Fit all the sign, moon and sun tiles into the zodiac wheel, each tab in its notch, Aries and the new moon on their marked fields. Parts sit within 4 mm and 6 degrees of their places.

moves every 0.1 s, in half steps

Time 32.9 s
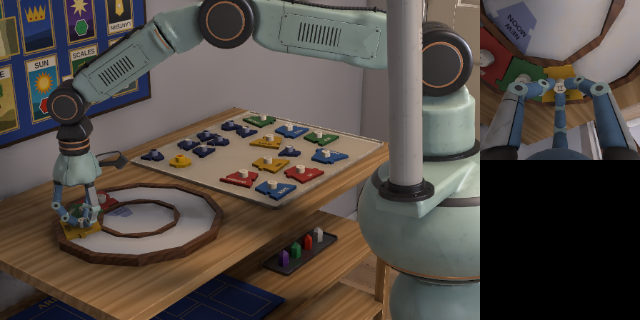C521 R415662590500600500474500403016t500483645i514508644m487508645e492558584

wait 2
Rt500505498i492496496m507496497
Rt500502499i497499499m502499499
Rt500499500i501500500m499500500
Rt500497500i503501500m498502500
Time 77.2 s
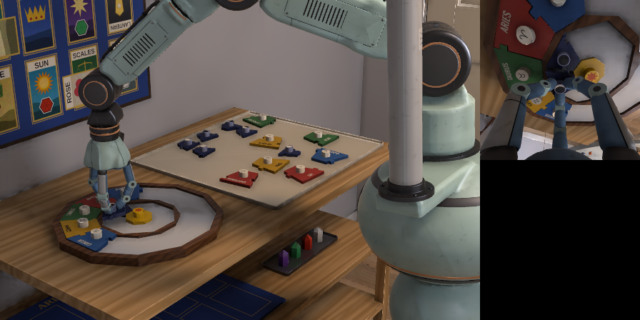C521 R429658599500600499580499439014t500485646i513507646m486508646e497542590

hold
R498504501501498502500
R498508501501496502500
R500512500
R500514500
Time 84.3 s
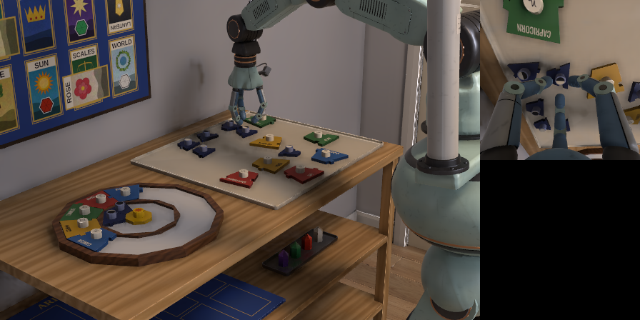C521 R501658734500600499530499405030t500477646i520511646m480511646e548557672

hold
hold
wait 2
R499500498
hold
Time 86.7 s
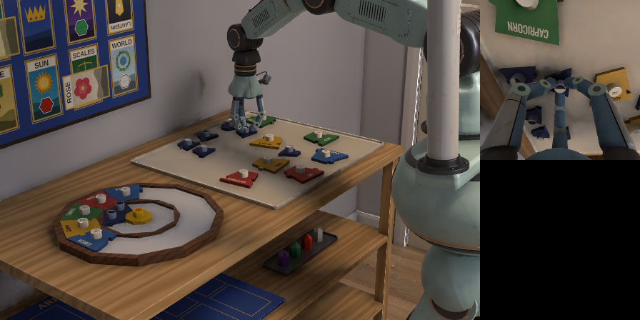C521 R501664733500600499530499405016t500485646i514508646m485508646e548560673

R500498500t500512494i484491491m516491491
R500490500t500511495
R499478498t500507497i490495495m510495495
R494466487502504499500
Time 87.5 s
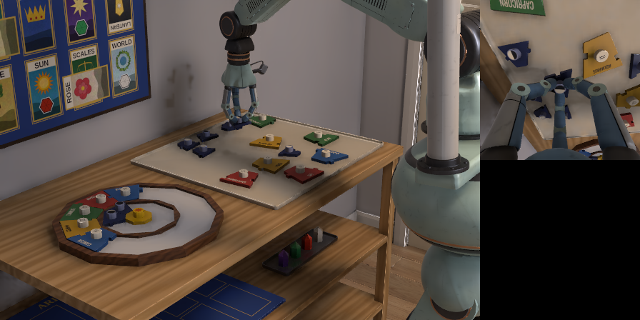C521 R495652721500600500517500401015t500485646i513507646m485508646e545544665

R445490386500532500500t500508496i489493494m512494494
R444498384497534499500t500510496i487492493m514493493
R443500382497536499500t500511495i486492492m515492492
R444500384498536501500
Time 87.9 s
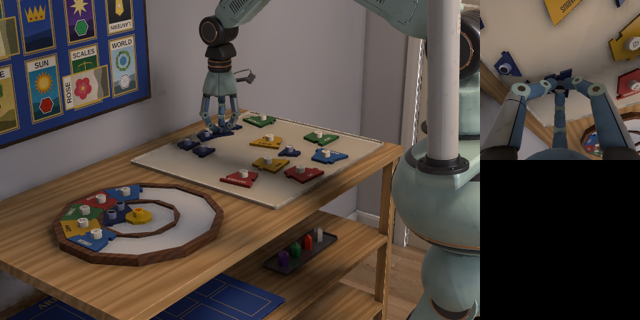C521 R483651696500600500492500400014t500486646i513507646m486508646e538536653

R445500381500536500500i485492491
R445500381500534500500
R443500382498534501500
R443498382497536499500
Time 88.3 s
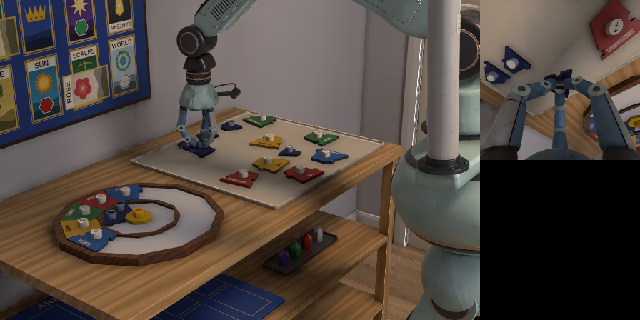C521 R471651670500600500466500406014t500486646i512507646m486508646e531533639

R443500382497536499500
R444500384498534501500
R447500385500534500500
R445500381500536500500
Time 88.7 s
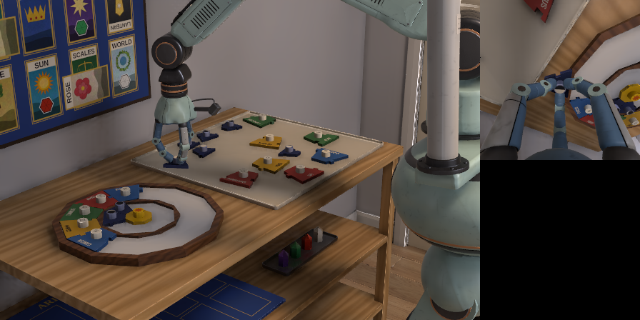C521 R459651644501600500442501418014t500486646i512507646m486508646e525534625

R443500382498536501500
R443500382498536501500
R443500382498536501500
R443500382498534501500
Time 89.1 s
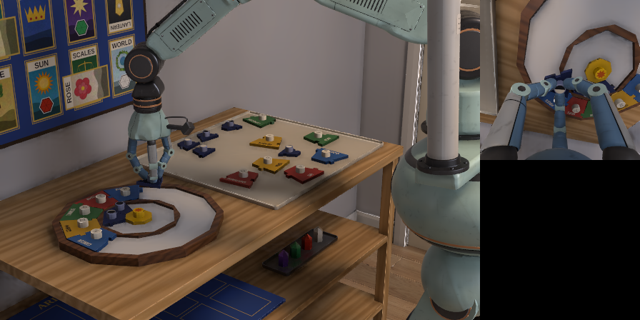C521 R447651618501600500423501437014t500486646i512507646m486508646e519540612

R446504383500534500500
R449512392500532500500
R456518407498528501500
R471522438498520501500
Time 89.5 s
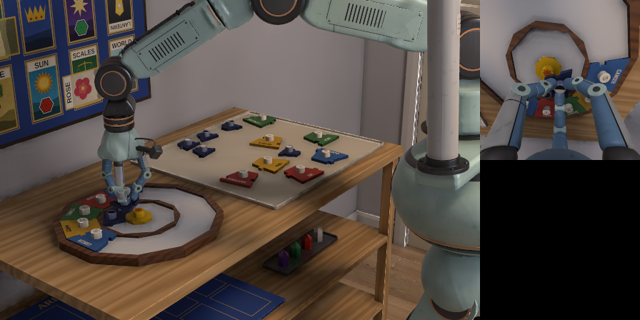C521 R436653594502600500410501457014t500486646i512507646m486508646e514552599

R483524466498512501500t500509495i489493493m513494493
R492520486t500508496i490494495m511495495
R498514497t500507496i491494495m510495495
R500508500
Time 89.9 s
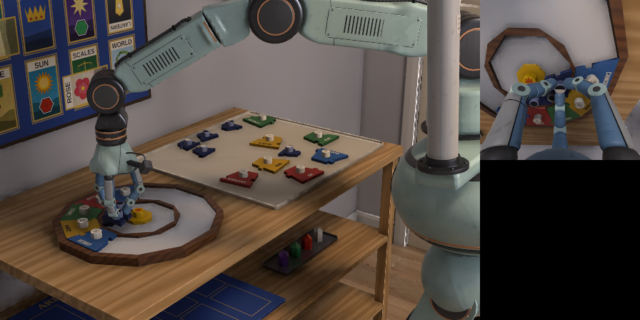C521 R434657589501600499408501462014t500486646i513507646m486508646e513559596

hold
hold
hold
R500504500500496504500
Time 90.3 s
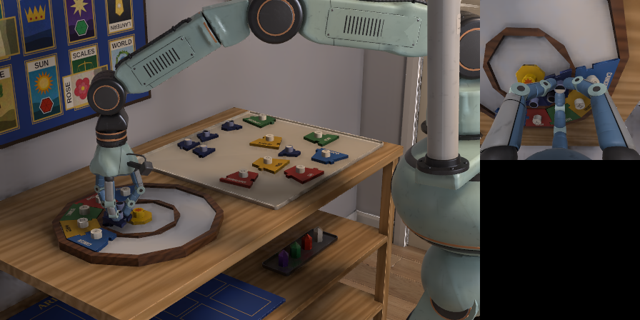C521 R434658589501600499408500461015t500485645i513507646m486508646e513559596

R503508501500492504500
R503512501501494502500
R500518500
R500516500
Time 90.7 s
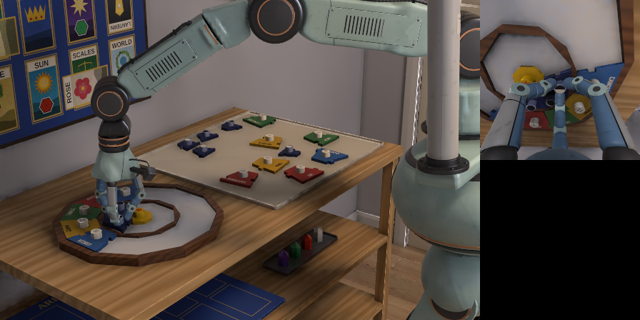C521 R434661589499600500409499458015t500485645i513507646m486508646e513558596

R500510500
hold
R500502500
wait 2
Rt500505498i492496496m507496497
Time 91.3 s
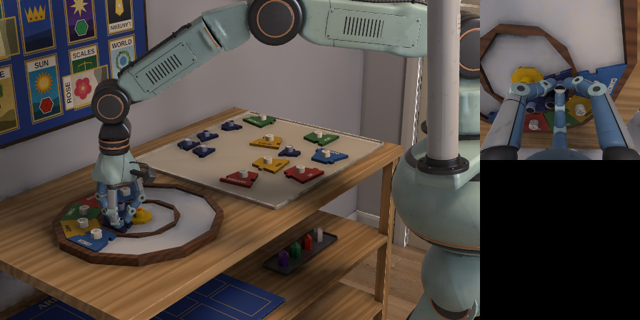C521 R434662590499600500409499458015t500485645i513507646m486508646e512559596

Rt500502499i497499499m503499499
Rt500499500i501500500m499501500
Rt500497500i503501500m498502500
Rt500495500i504502500m496502500
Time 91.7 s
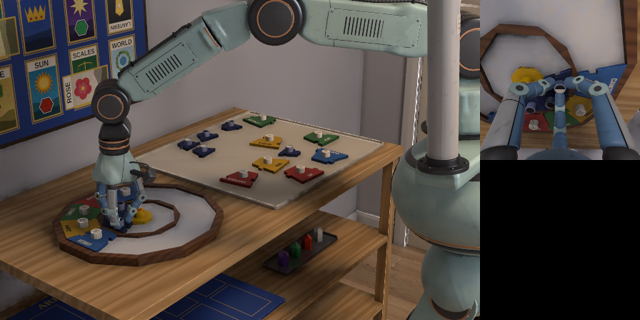C521 R434662590499600500409499458020t500483646i515508646m484510646e512559596

hold
Rt500497500i504502500m498501500
Rt500498500i503502500m499501500
Rt500498501
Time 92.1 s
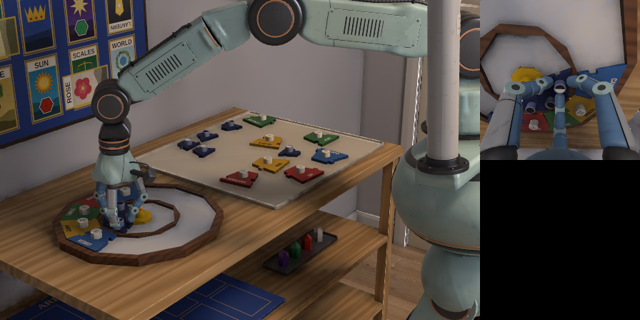C521 R434662590499600500409499458027t500479646i519510646m481511646e512559596

R500494500
R500486500
R501478506i500501500
R505474516
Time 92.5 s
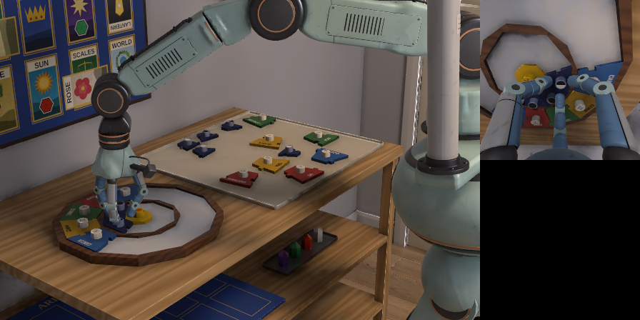C521 R435658590499600500409499458029t500477647i520511646m481511646e513557596

R512474542500502500500
R520478570501506502500
R528486594501506502500
R533492609503508501500
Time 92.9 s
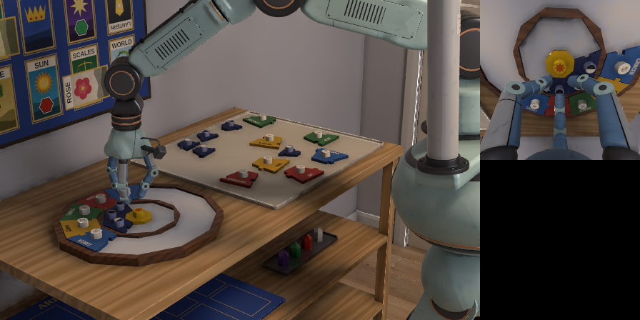C521 R439654607498600500408498461029t500477647i520512646m481511646e515548604

R535498613502508499500
R534500615502508499500
R535500617503510501500
R535500617503510501500
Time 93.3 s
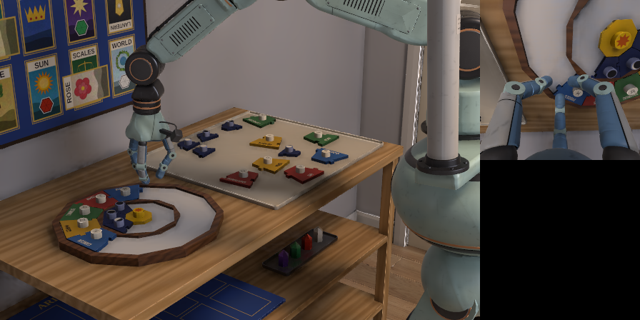C521 R447654633497600502405498468029t500477647i520512646m481511646e519542617

R533500614503508501500
R533500614503508501500
R534500615503508501500
R534500615503508501500
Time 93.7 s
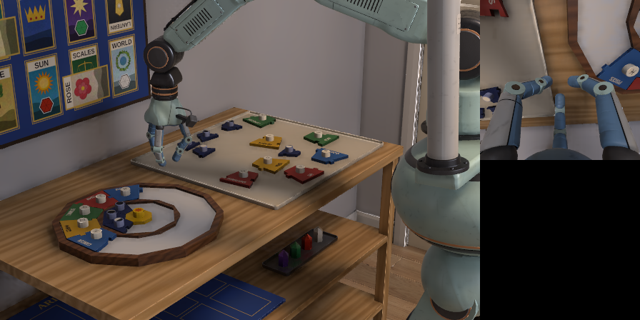C521 R454654658497600503404498474029t500477647i520512646m481511646e523541630

R533500614503508501500
R533500614501510502500
R534500615501510502500
R534500615503508501500
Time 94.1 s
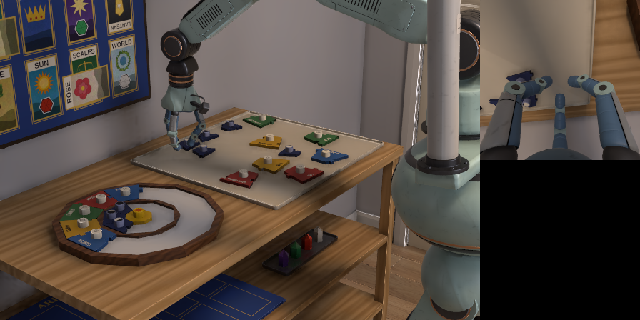C521 R461654683496600504402497480029t500477647i520512646m481511646e527544643

R535500617503508501500
R535500613503508501500
R534500611503508501500
R534502615504510502500
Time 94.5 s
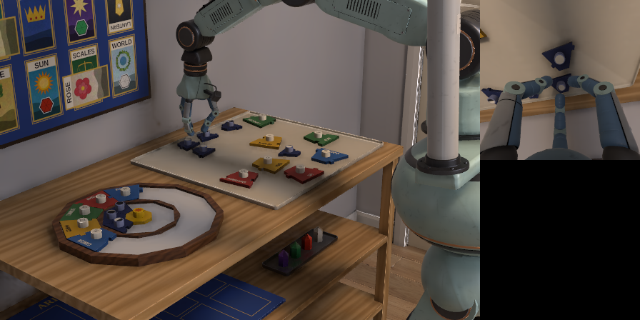C521 R468654708496600505401496486029t500477647i520512646m481511646e532552655

R532508608504508502500
R528514591503506501500
R519518561501504502500
R509520534501504502500
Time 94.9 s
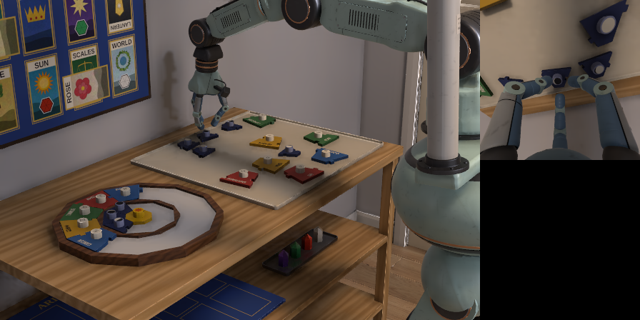C521 R474657725494600506401495491029t500477647i520512646m481511646e537567664

R501514513
R500512504
hold
hold
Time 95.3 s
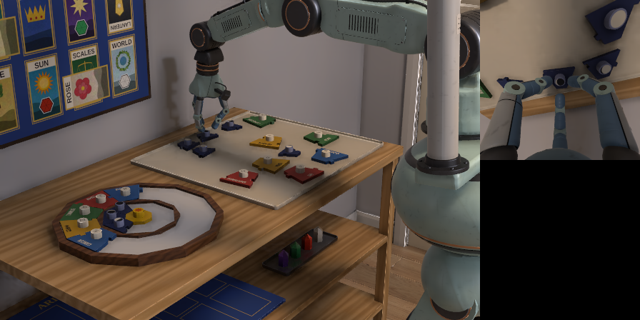C521 R474659726494600507400495491029t500477647i520512646m481511646e537571665

hold
R500506500
R500512500
R500518500
R501522497
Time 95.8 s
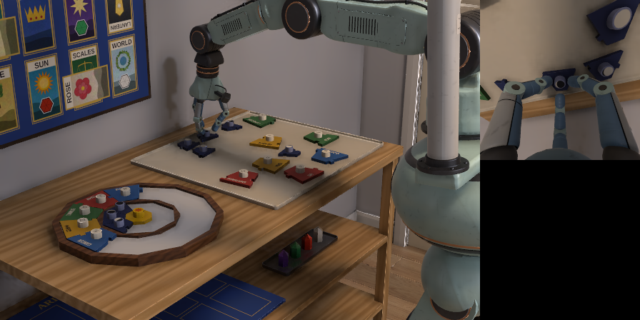C521 R474662726494600507400495491029t500477647i520512646m481511646e537573665

R509514485495500496500
R520502471490500492500
R518496472490500492500
R513498480492500495500
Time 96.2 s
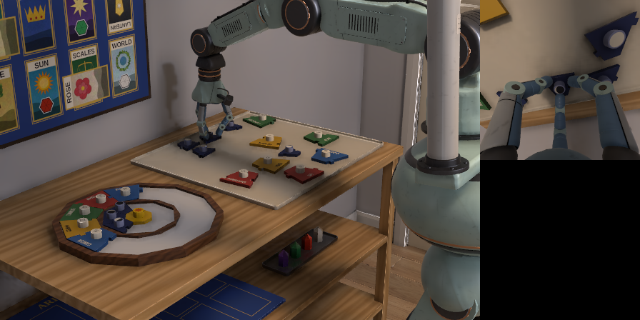C521 R477663722499600502400499491029t500477647i520512646m481511646e537570664

R504504495
R495504508497500499500
hold
hold
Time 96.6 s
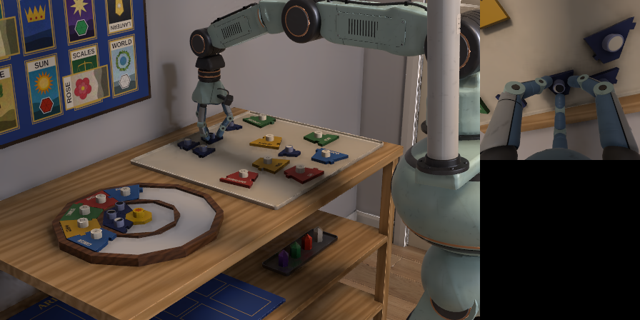C521 R477664722500600499400500491029t500477647i520512646m481511646e537575665

hold
hold
Rt500505500i496498500m504498500
hold
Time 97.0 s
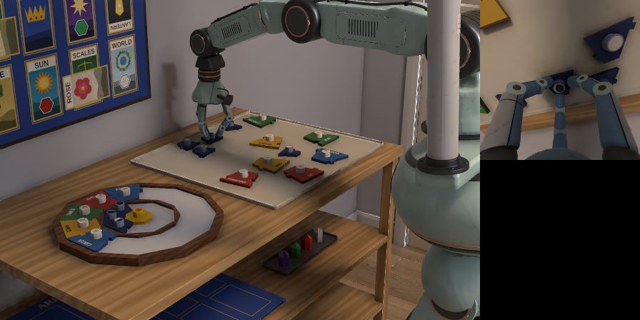C521 R477664722500600499400500491025t500480647i518511646m482510646e537574665

Rt500505500i496497500m504498500
Rt500505500i496497500m504497500
Rt500504500i496497500m504497500
Rt500502499i498499499m502499499
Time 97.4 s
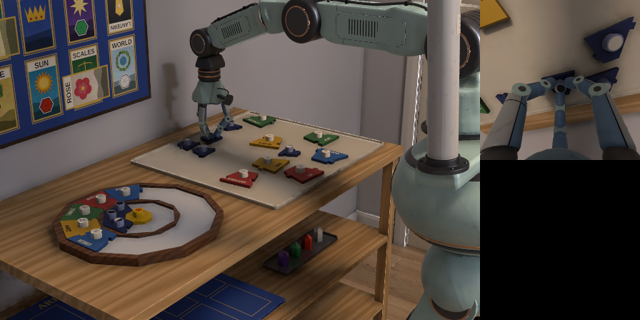C521 R477664722500600499400500491017t500484647i515508647m485509647e537574665

Rt500505497i494497496m506496496
Rt500508496i490494494m510494494
R500498500t500509495i490494494m511493493
R500490500m511494494
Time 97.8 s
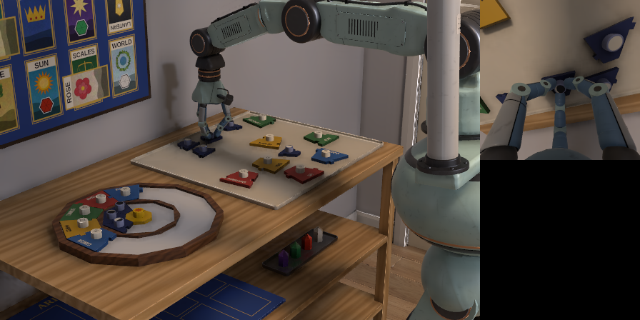C521 R477663722500600499400500491015t500485646i513508645m486508646e537574665

R499480498500498500500t500508496i491495495m510494495
R494466487500492500500
R490458469500480500500
R481456439502460499500
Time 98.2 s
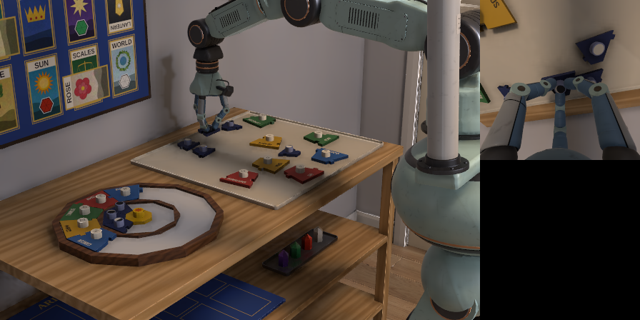C521 R475656717500600500402499480015t500485646i513508645m486508646e536565663

R469462409502444499500
R462476389499432498500i490494495m511493494
R459490382499426498500i491495496m510494495
R458496380500422500500t500509496i490494495m511493494
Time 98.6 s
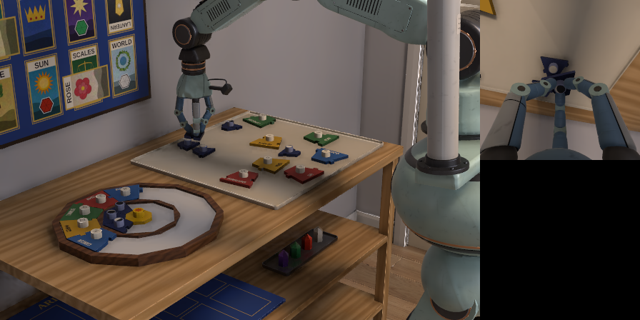C521 R467652693500600500425500434015t500485646i513508646m486508646e532548652

R457498378500422500500t500510495i488493493m513492492
R459500382499424498500t500511494i486492492m515491491
R459500382497424499500
R457500378498422501500t500510496i488493494m513492493
